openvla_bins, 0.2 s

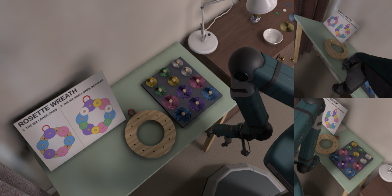R 302 183 1281, -9 54 84, -84 -50 23, 33, tips 15 13 124, 15 79 125, 6 43 74. Base. Camera 2132, -1 -49 -87

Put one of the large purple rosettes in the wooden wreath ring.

122 112 137 122 131 154 48 128 133 128 128 122 128 128 129 127 128 128 128
